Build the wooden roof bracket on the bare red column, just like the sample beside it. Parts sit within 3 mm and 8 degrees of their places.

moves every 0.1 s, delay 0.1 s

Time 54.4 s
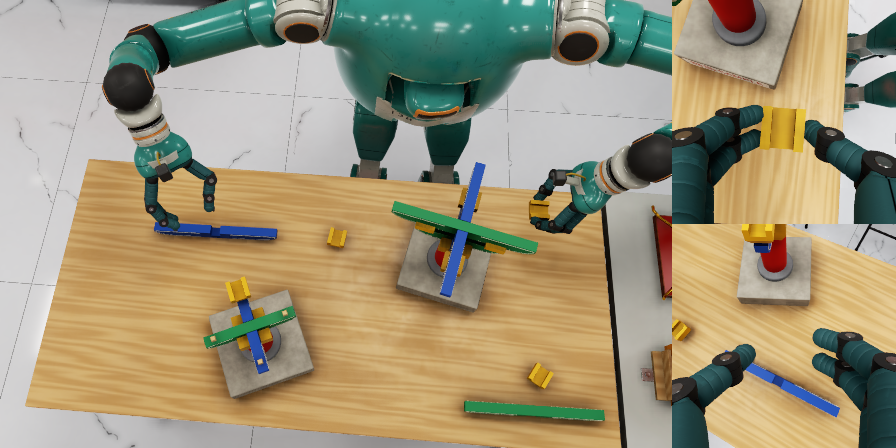C568 R434738350526581448410500456047t500468645i512531647m488531647e404740434 L589753360456590501504500600030t500523645i512476646m488476646e677710402

L473461488500497500500e478518452
L469456486499497500500
L466458485499497500500
L462463483500496501500e463484453
L458471481500495501500e461485457
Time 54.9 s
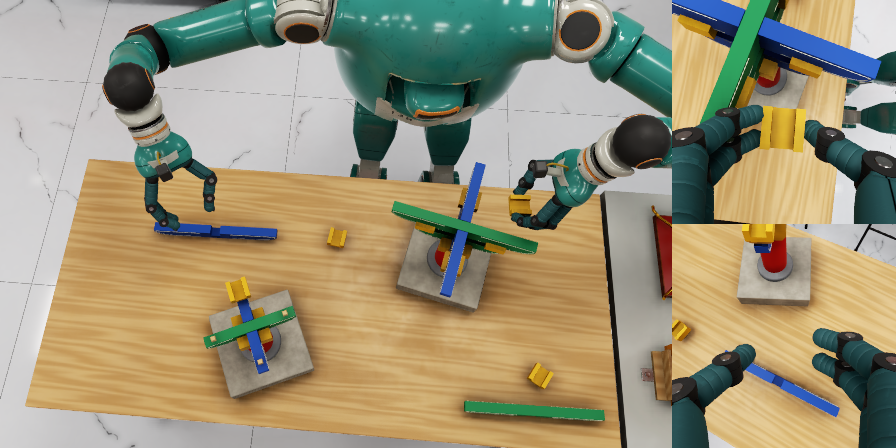C568 R434738350526581448410500456047t500468645i512531647m488531647e404740434 L572732353456590499498500600030t500523645i512476646m488476646e664715376

L454482480499495501500
L450492479499495501500
L450497478499494500500t500493498i500506499
L450500477499494500500t500492497i500507498m500506498
L450502477499494501500t500490497m500507498
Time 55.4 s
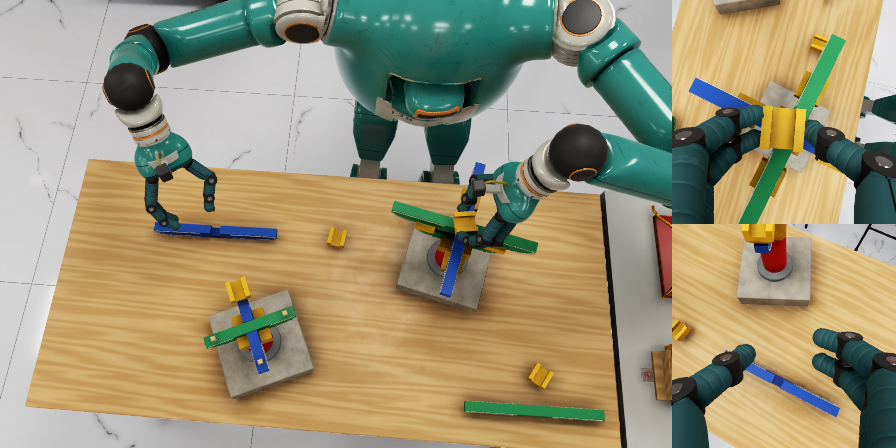C568 R434738350526582448410500456047t500468645i512531647m488531647e404740434 L546725341456590494488500599030t500523645i512476647m488476646e639710354

L449503478499494501500i500508498
L449504478499494501500
L450505477499494501500
L450505477499494501500
L450505477499494501500
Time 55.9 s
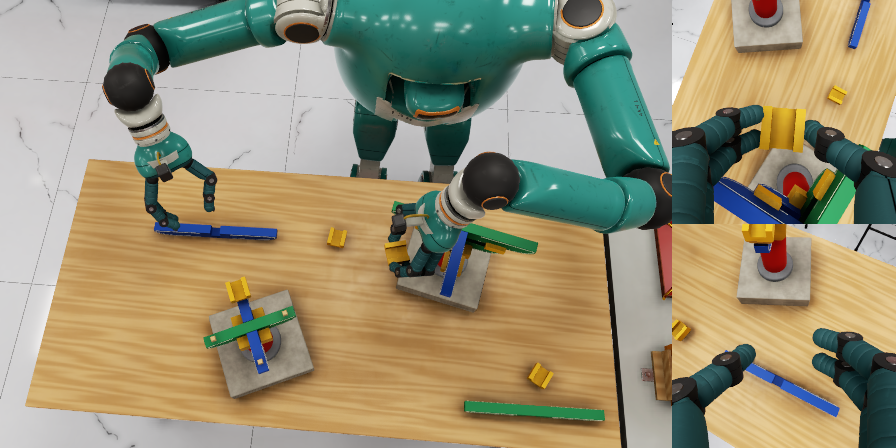C568 R434738350526581448410500456047t500468645i512531647m488531647e404740434 L519727328457590489477500597029t500523645i512476646m488476646e613708344

L450505477499494501500
L450505477499494501500
L450505477499494501500
L451505477499494501500
L454508478499495501500
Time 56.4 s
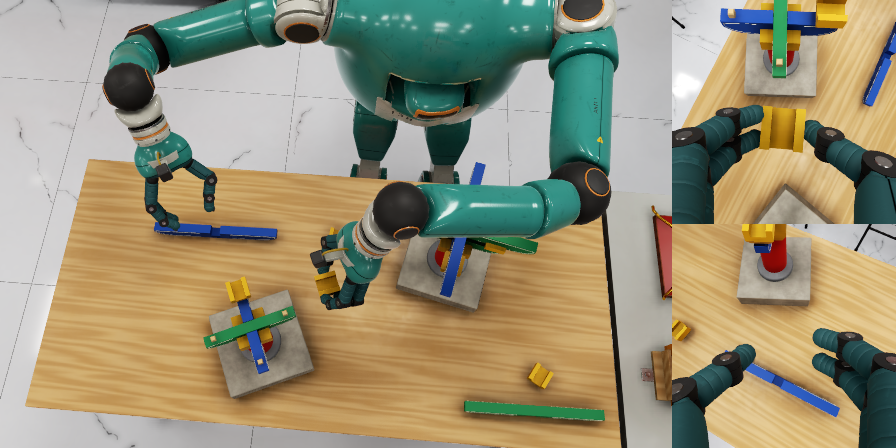C568 R434738350526581448410500456047t500468645i512531647m488531647e404740434 L491730316459590485466501594029t500523645i512476646m488476646e585704344

L460512481499496501500
L473515487499497501500
L486515492
L496511495500499501500t500491497i500507498
L500506498t500494499i500505499m500505499
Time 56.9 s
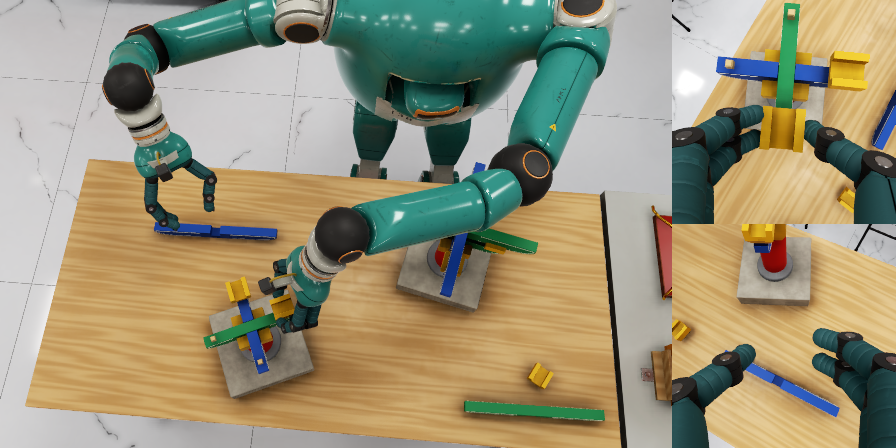C568 R434738350526581448410500456047t500468645i512531647m488531647e404740434 L475737308460590482461501592029t500523645i512476646m488476646e565702351

hold
Lt500494498
L500500500
hold
L500501500
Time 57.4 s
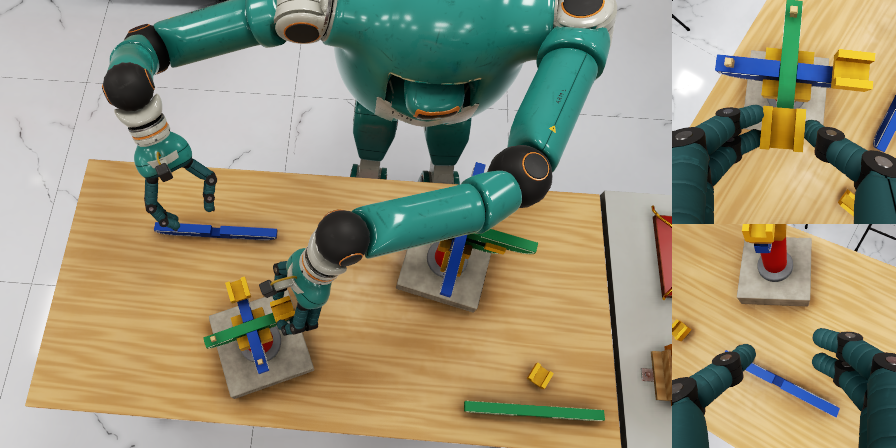C568 R434738350526581448410500456047t500468645i512531647m488531647e404740434 L475738308460590482460501592030t500523645i512476647m488476646e565703351

L500503500501501500500
L500504501502501500500
L500505501
L500506500
L500506500
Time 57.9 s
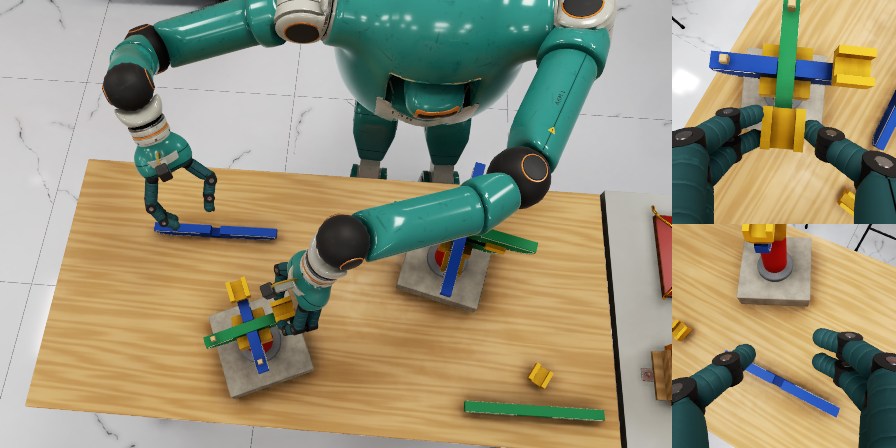C568 R434738350526581448410500456047t500468645i512531647m488531647e404740434 L475740309459590484461499592030t500523645i512476647m488476646e564704351

L500506500
L500504500
L500502500
hold
hold
Li500504499m500504499
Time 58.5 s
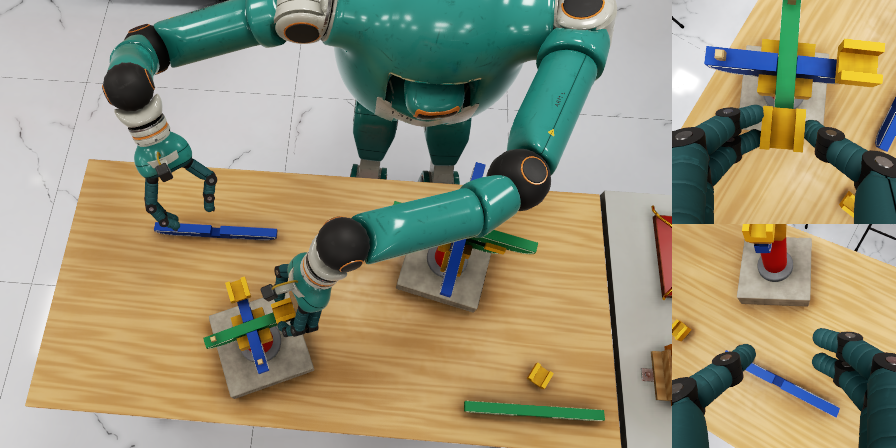C568 R434738350526581448410500456047t500468645i512531647m488531647e404740434 L475742309459590484461499592031t500523645i512476647m488475646e565706350

Lt500497499i500502499m500502499
Lt500501500i500499500m500499500
Lt500502500i500498500m500498500
Lt500503500i500497500m500497500
Lt500504500i500496500m500496500
Lt500506500i500494500m500495500
Lt500505500
Lt500504500
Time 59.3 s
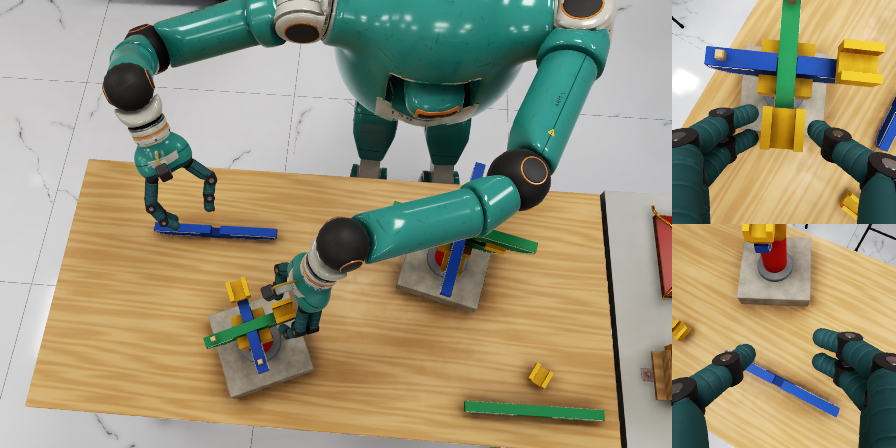C568 R434738350526581448410500456047t500468645i512531647m488531647e404740434 L475742309459590484461499592042t500529645i512470647m488470646e565706350

Lt500502501i500499500
hold
L500493500
L500482500
L500472500
L500467500
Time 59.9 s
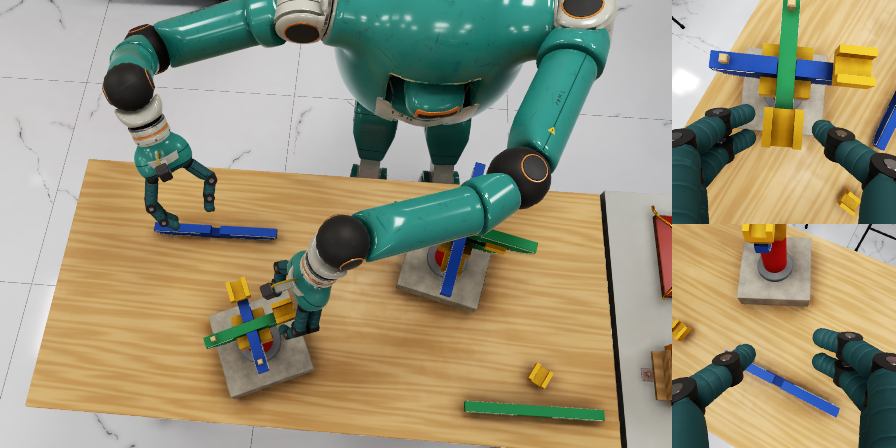C568 R434738350526581448410500456047t500468645i512531647m488531647e404740434 L475739309459590484461499592046t500532646i512469647m488469646e564704351

L500469500
L500473500
L500483500
L500493500
hold
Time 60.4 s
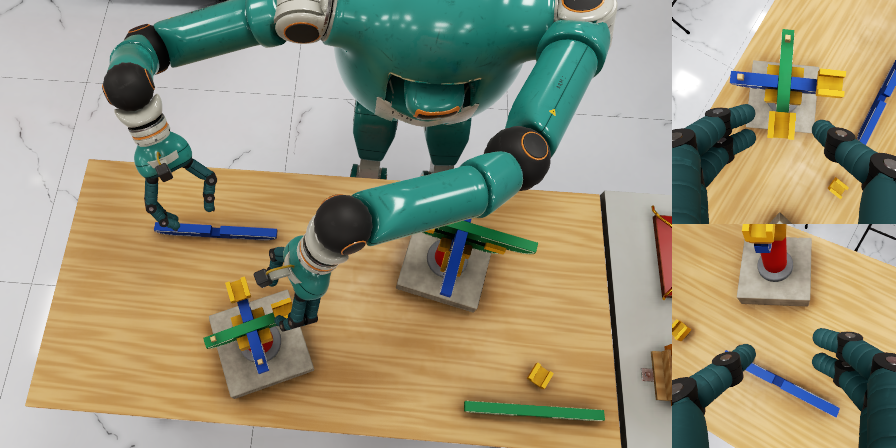C568 R434738350526581448410500456047t500468645i512531647m488531647e404740434 L475724309459590484461499592046t500532646i512469647m488469646e561694353

hold
hold
B500499494
B499496482
B497493466
B495490451
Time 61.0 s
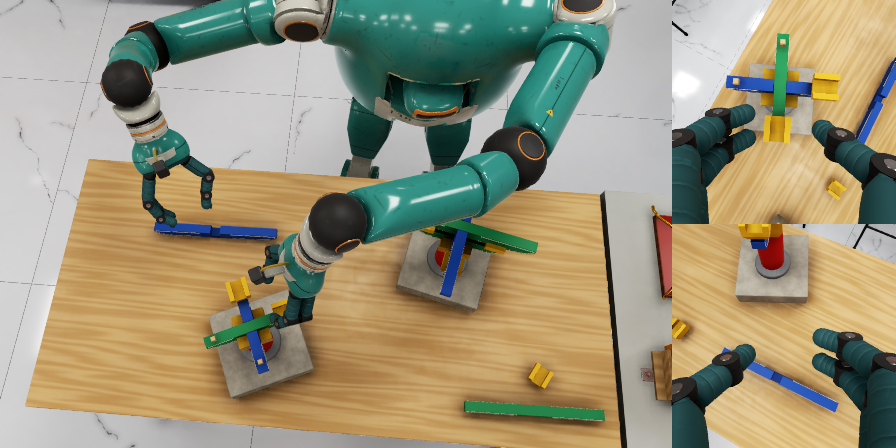C568 R431738353524582447409500458047t500468645i512531647m488531647e403740438 L472724310459590485463499593046t500532646i512469647m488469646e558694353

B495488440
B494487434
B494487433
B495488436
B495490443
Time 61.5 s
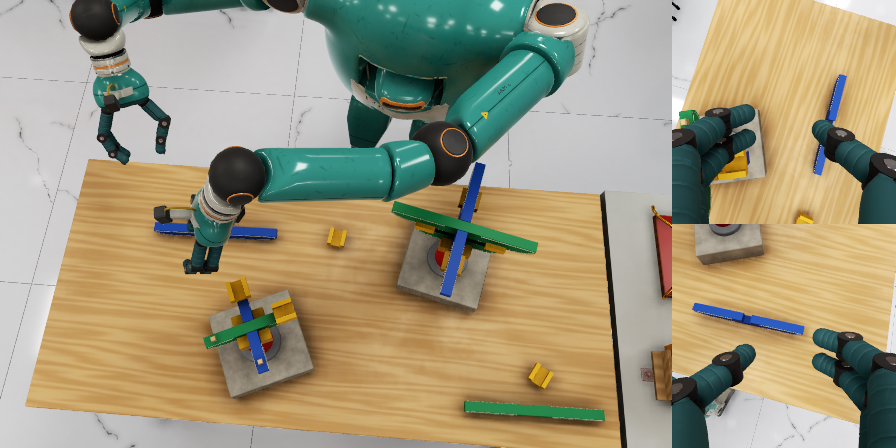C568 R406738384512581443402500479047t500468645i512531647m488531647e398740473 L437724333457590494485499599046t500532646i512469647m488469646e531694356

B496491454
B498494468
B499497484
hold
hold
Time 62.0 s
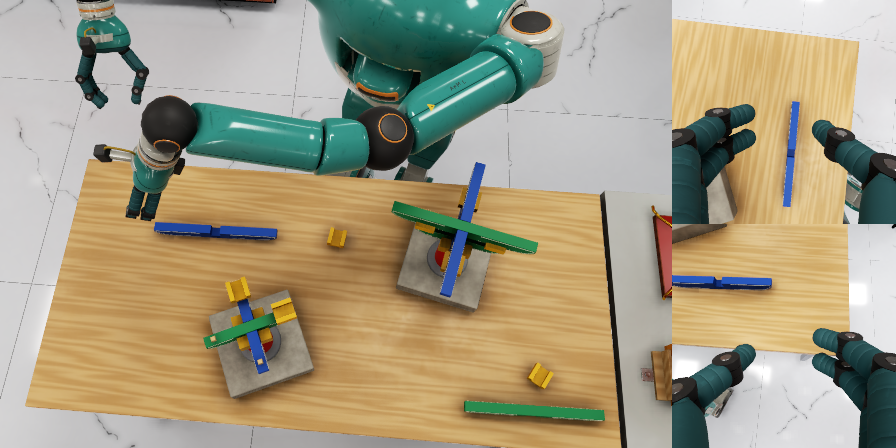C568 R394738407503581442400500494047t500468645i512531647m488531647e400740496 L416724353456590501500499600046t500532646i512469647m488469646e513694360

hold
hold
L506501488t500502500i500499500m500499500
L513503474t500503500i500497500m500497500
L520504462500499500500
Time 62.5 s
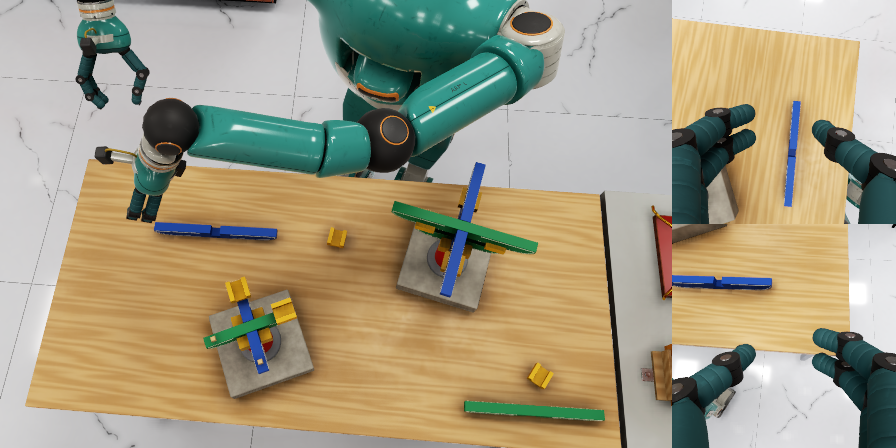C568 R394738407504581442400500494047t500468645i512531647m488531647e400740496 L418724351456590501500499600047t500532646i512468647m488469646e514694359

L526505457i500498500
L530505456500498500500
L533506457500497500500
L535505460500497500500
L538505462500496500500
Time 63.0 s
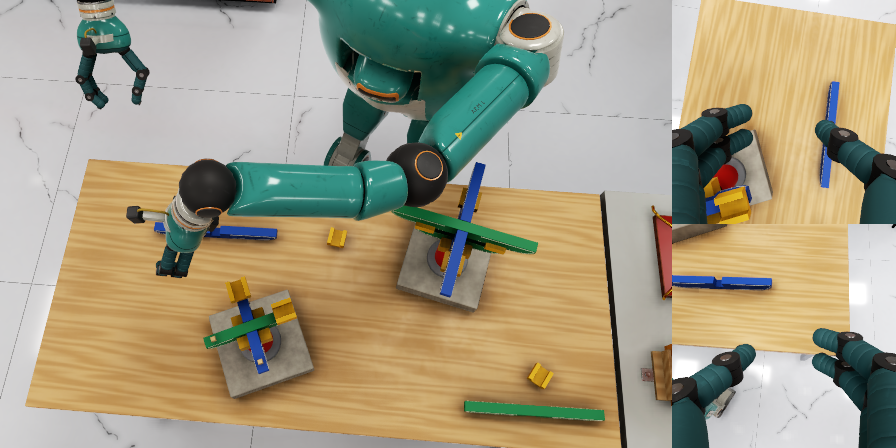C568 R394738407503581442400500494047t500468645i512531647m488531647e399740496 L432726328456590499497500600052t500535646i512466647m488466646e527698346

L540505465500495500500
L542505467500495500500
L544505470500495500500
L546505472501494500500
L547505475501493500500
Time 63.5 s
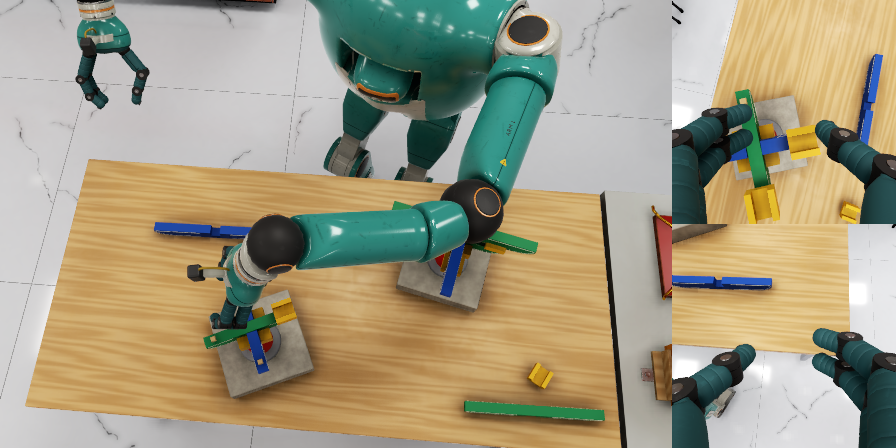C568 R394738407504581442400500494047t500468645i512531647m488531647e400740496 L455729309456589495488500599052t500535646i512466647m488466646e547702335

L548505477500493500500e543511490
L549506480500492500500
L549507482500492500500
L549511484500492500500
L549515486500492500500
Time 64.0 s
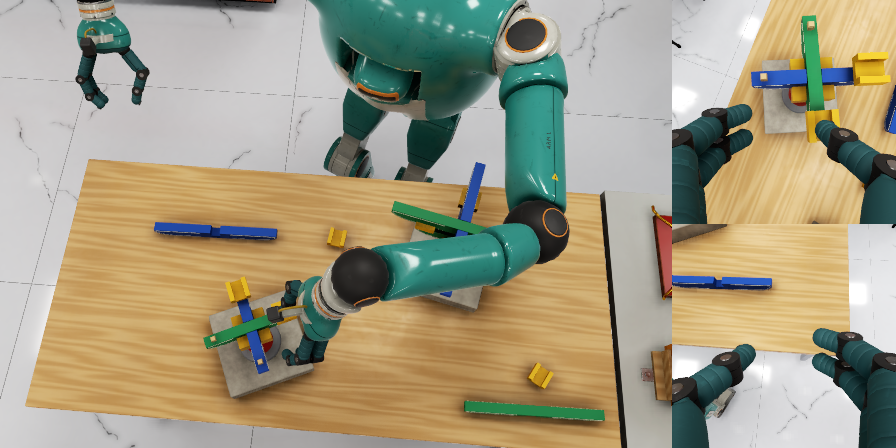C568 R394738407504581442400500494047t500468645i512531647m488531647e400740496 L482732297456589489474500597052t500535646i512466647m488466646e572707330

L549518488500492500500
L549519490500492500500
L549519492500492500500
L549519493501492500500
L550519494500491500500
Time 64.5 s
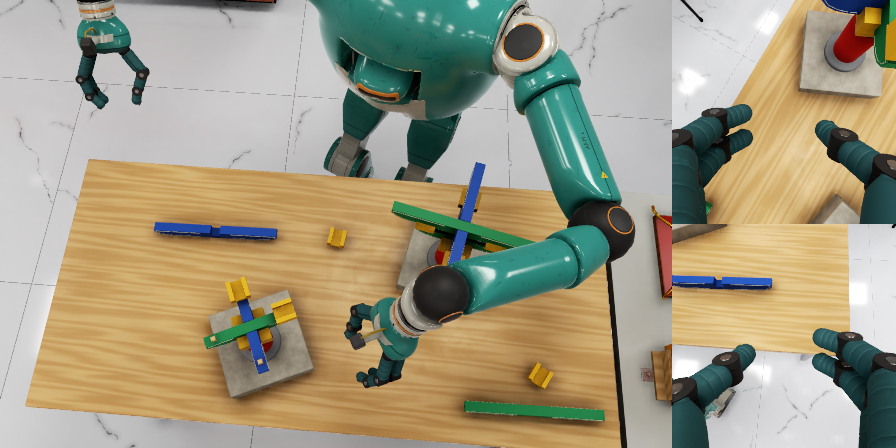C568 R394738407504581442400500494047t500468645i512531647m488531647e400740496 L509742291458589481459500591052t500535646i512466647m488466646e598712333

L550518495500491500500
L551517496500491500500
L551518497500491500500
L551517498500491500500
L551517499500491501500
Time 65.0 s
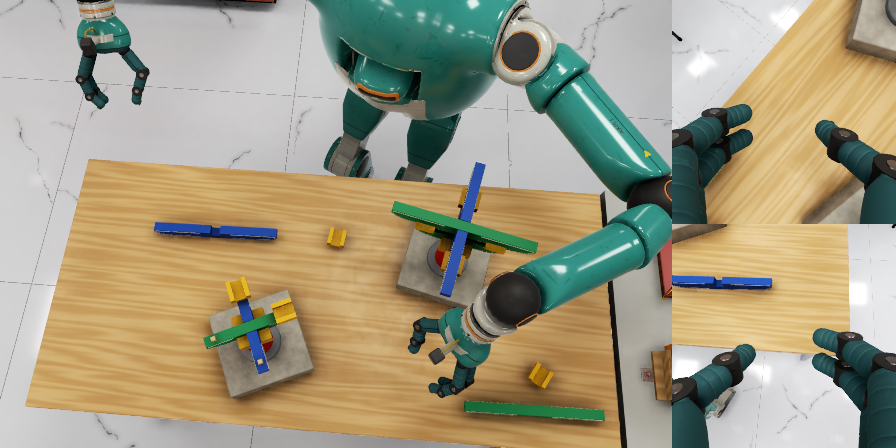C568 R394738407504581442400500494047t500468645i512531647m488531647e400740496 L537752288462589474444500583052t500535646i512466647m488466646e621710344

L551516500500491501500
L551516502500490500500
L551515502500490500500
L551516502500491500500
L551516503500491500500
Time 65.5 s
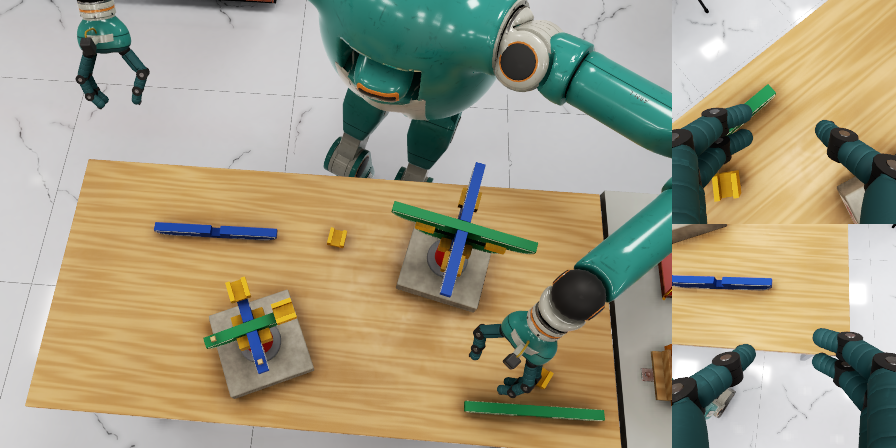C568 R394738407504581442400500494047t500468645i512531647m488531647e400740496 L566761288466588467430499571052t500535646i512466647m488466646e637697360

L549517504500490500500
L541518504500492500500
L531519503500494500500
L520516502500496500500
L511512501
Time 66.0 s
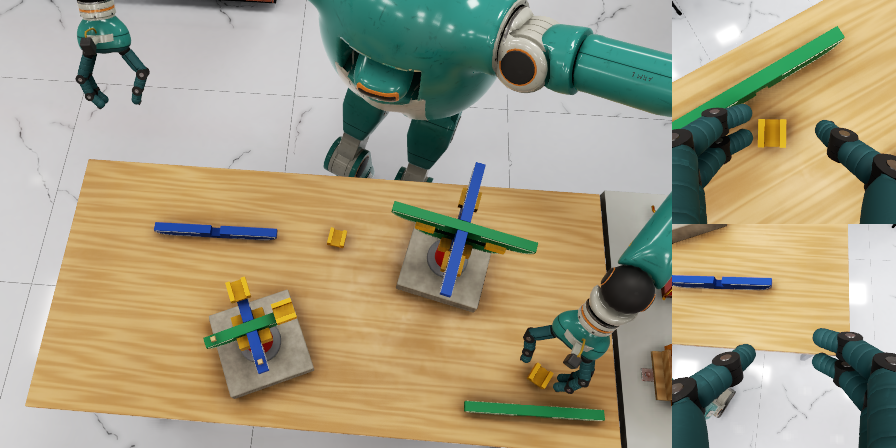C568 R394738407503581442400500494047t500468645i512531647m488531647e400740496 L589770290471588462419499559052t500535646i512466647m488466646e639683369

L505506500
L501502500
hold
hold
L498510499499499500500
L497520499t500497500i500503500m500503500
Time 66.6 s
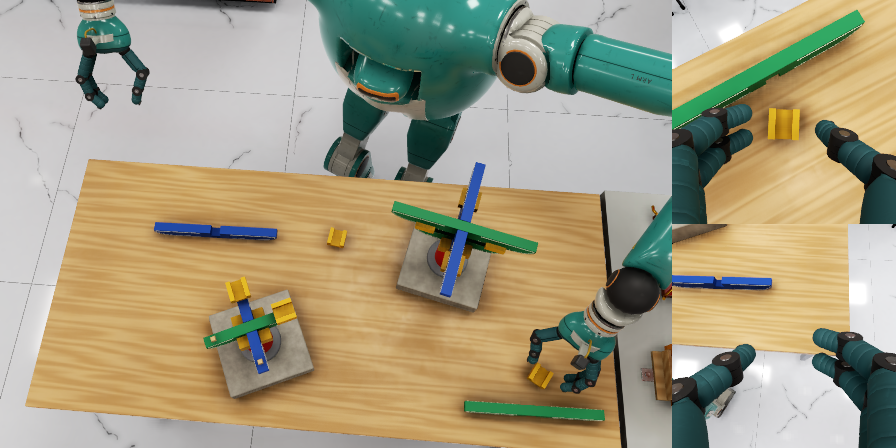C568 R394738407503581442400500494047t500468645i512531647m488531647e400740496 L592774290472588462419499558052t500535646i512466647m488466646e639683369

L497523499499500500500t500496499m500502500
L499521499t500497500i500503500m500503500
L500517500t500498500m500501500
L501512501t500494499i500504499m500504499
L500506501t500499500i500501500m500501500
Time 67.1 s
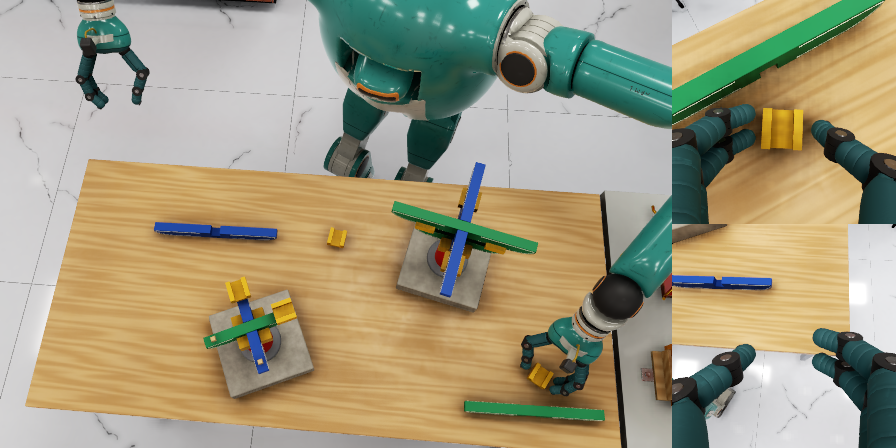C568 R394738407503581442400500494047t500468645i512531647m488531647e400740496 L591784290472587460418500558046t500531645i512469647m488468646e640691366

Lt500495499i500504500m500504500
Lt500492498i500507499m500507499
L500502500m500507499
Lt500492499i500507499m500508499
Lt500493499i500507499m500507500
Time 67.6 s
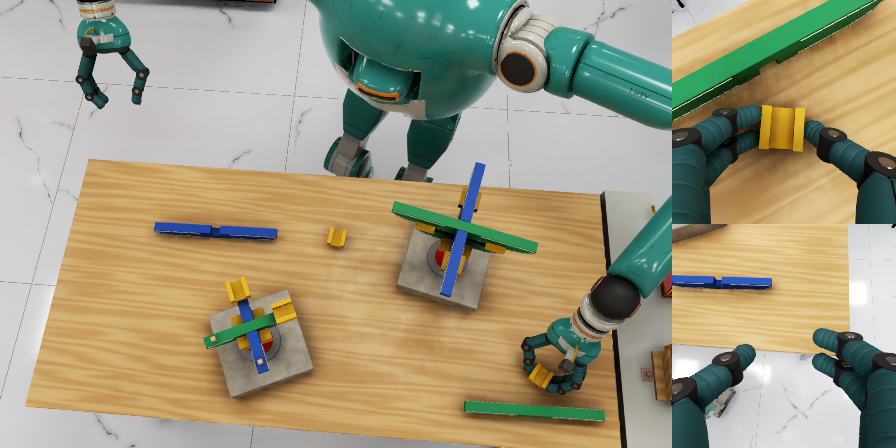C568 R394738407503581442400500494047t500468645i512531647m488531647e400740496 L591786290472587460418501558032t500523644i512475646m488474645e640692365

hold
Lt500492498i500508498m500508499
Li500509498
hold
hold
L498493501
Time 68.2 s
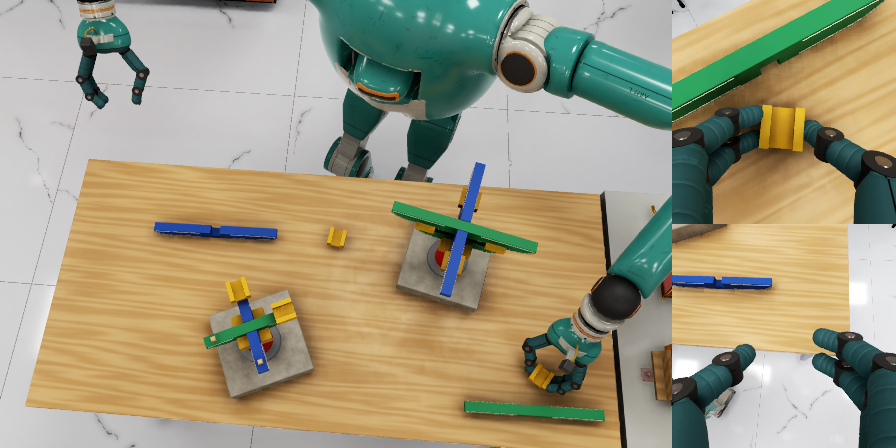C568 R394738407503581442400500494047t500468645i512531647m488531647e400740496 L592786290473587460418501558030t500522644i512476646m488475646e640692365

L496484501
L487473500500501501500t500493498i500507499m500506499
L478468501500503500500t500494498i500505499m500504499
L465469501500504500500
L455474501500505500500
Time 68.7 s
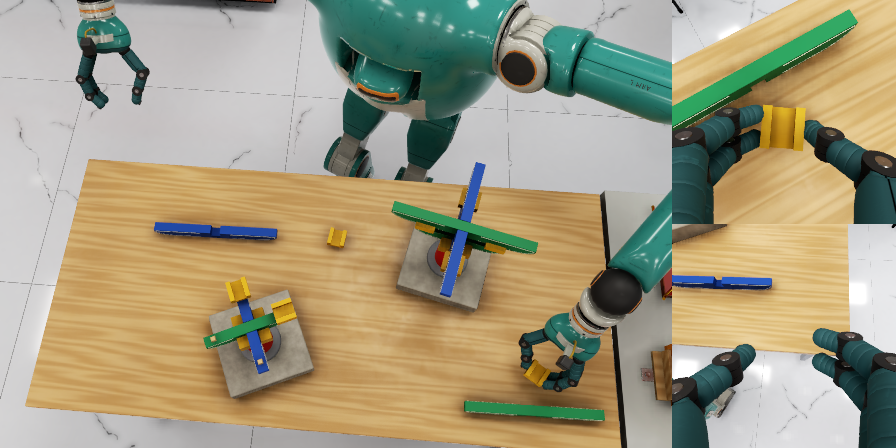C568 R394738407503581442400500494047t500468645i512531647m488531647e400740496 L586775290471587461419500559030t500523645i512476647m488475646e639687367

L450476502500505500500
L450476502500505500500e493524482
L450477502500506500500
L450477502500506501500
L450477502500505501500
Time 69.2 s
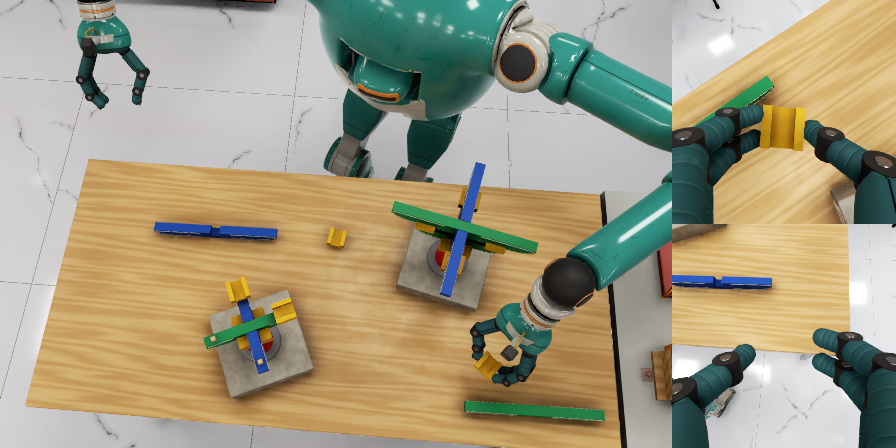C568 R394738407503581442400500494047t500468645i512531647m488531647e399740496 L560762291468588464426500567030t500523645i512476647m488475646e636698358

L450478503500505500500
L449479503500506500500
L449480502500506500500
L448481502499505500500
L448482503499505500500
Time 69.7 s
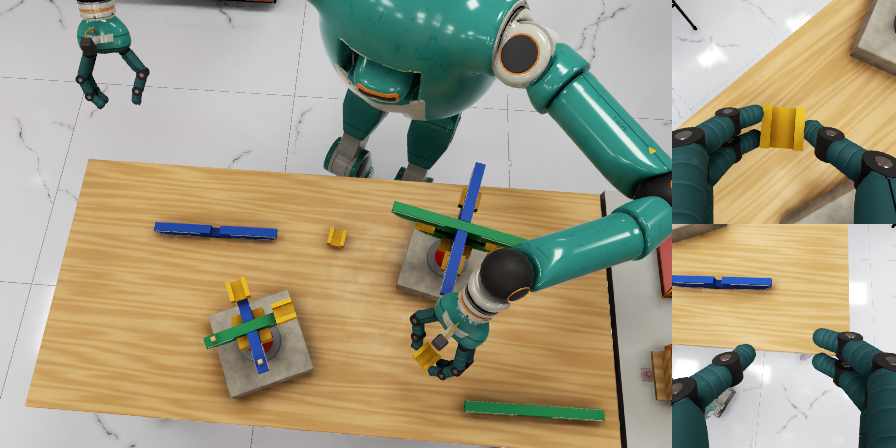C568 R394738407503581442400500494047t500468645i512531647m488531647e399740496 L532750293464588468433500575030t500523645i512476647m488475646e620711343

L448483503500506500500
L448482503500506500500
L448482503500506500500
L448482503499505501500
L449483502499505501500
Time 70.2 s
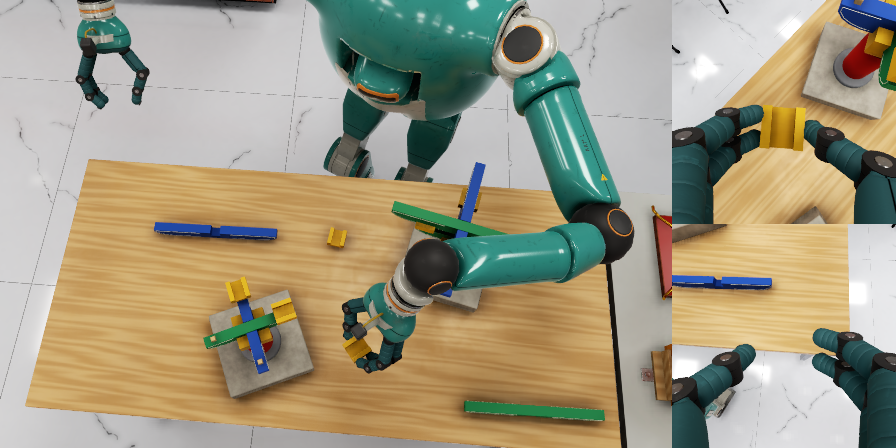C568 R394738407503581442400500494047t500468645i512531647m488531647e399740496 L503740294461588472442500581030t500523645i512476647m488475646e593713332

L449483502500506500500
L448485503500506500500
L446488503499506500500
L446493503499506500500t500493498i500506498m500506499
L446498503500506501500m500505499
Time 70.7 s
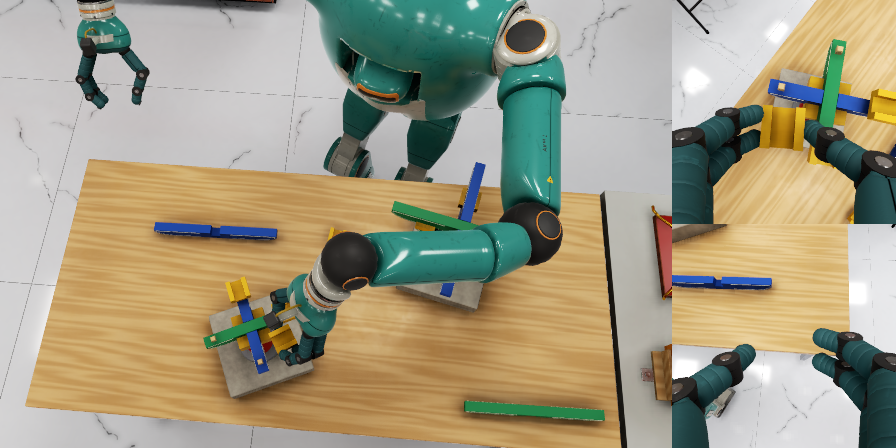C568 R394738407503581442400500494047t500468645i512531647m488531647e399740496 L474731295458588476451501587030t500523645i512476647m488475646e565708330

L449505503500505501500t500492498i500507498m500506499
L454509502499504500500t500491497m500507498
L468513501499503500500i500508498
L482515501499502501500t500490497
L494513499t500492498i500507499m500506499
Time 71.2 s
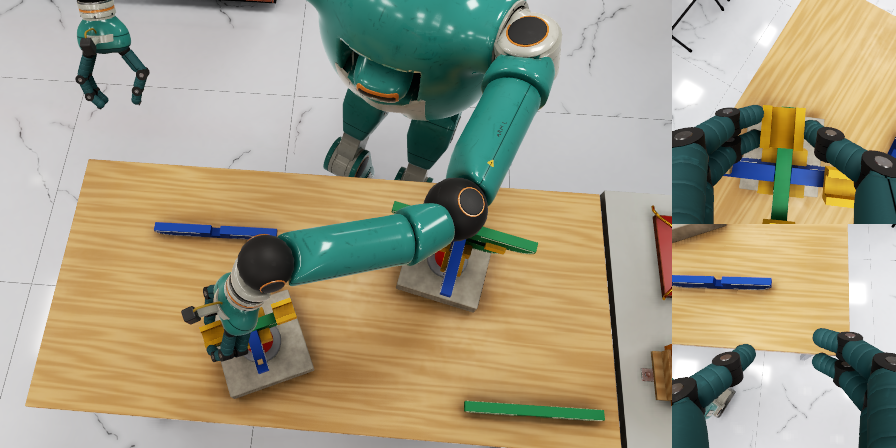C568 R394738407503581442400500494047t500468645i512531647m488531647e399740496 L448734297456588480460501591029t500523645i512476646m488476646e539705338

L499508499t500494498i500506499m500505499
L500503500500500500500
hold
Lt500493498
hold
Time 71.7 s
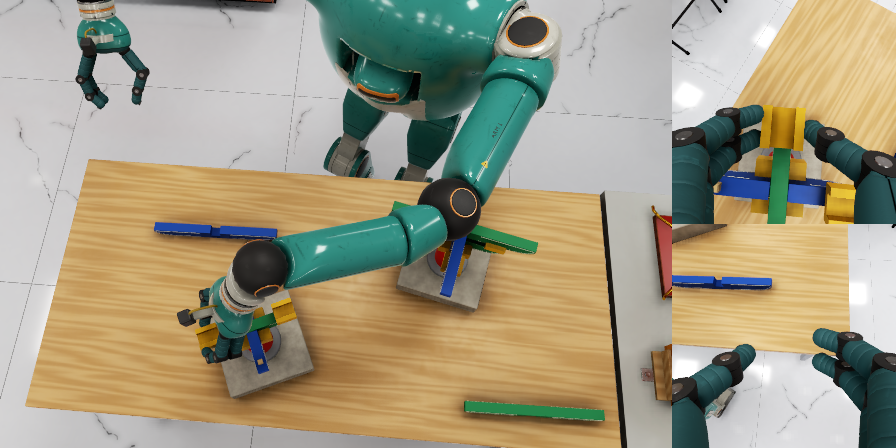C568 R394738407503581442400500494047t500468645i512531647m488531647e399740496 L447738297456587480460501592030t500523645i512476647m488476646e538707338

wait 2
L501502501501500500500
L501505502501501499500
L501506501
L500506501
L500506500
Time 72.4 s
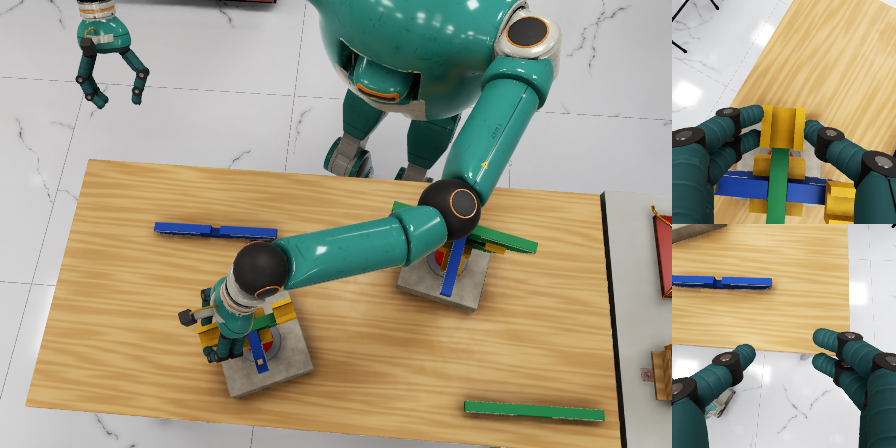C568 R394738407503581442400500494047t500468645i512531647m488531647e399740496 L447739297456588481461500592030t500523645i512476647m488476646e538707338

L500506500
L500505500
hold
L500501500
hold
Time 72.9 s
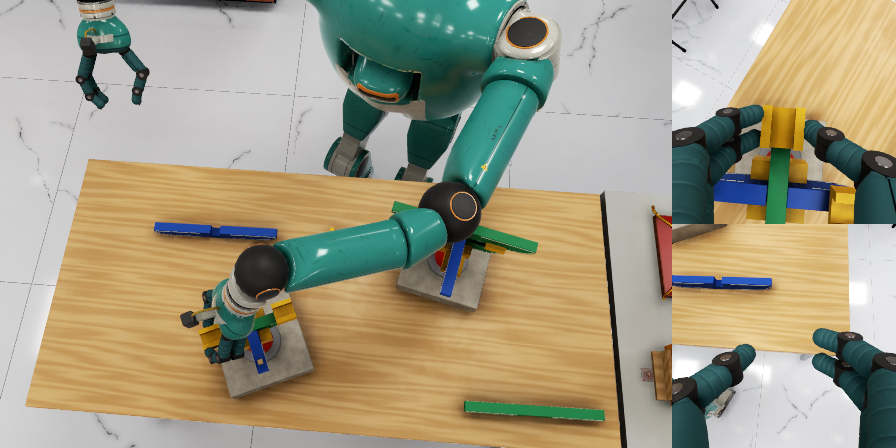C568 R394738407503581442400500494047t500468645i512531647m488531647e399740496 L447742297456588481461500592030t500523645i512476647m488476646e539709338

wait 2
Lt500497499i500503499m500503499
Lt500499500i500501500m500501500
Lt500502500i500498500m500498500
Lt500503500i500497500m500497500
Lt500504500i500496500m500496500
Lt500506500i500494500m500495500
Lt500506500
hold
